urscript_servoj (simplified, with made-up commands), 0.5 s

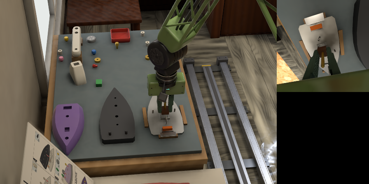R joints 1 35 120 0 25 -139, 728 -8 45, 0 0 -100, 67 74 0, 22. Torso joints 586. Base. Camera 49 839 1054, 52 -55 -65, -73 -68 0
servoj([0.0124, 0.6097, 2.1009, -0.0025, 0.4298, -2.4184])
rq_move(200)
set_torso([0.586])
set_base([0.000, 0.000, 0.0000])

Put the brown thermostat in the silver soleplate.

servoj([0.0124, 0.6171, 2.1018, -0.0013, 0.4233, -2.4214])
rq_move(221)
set_base([0.000, 0.000, -0.0002])
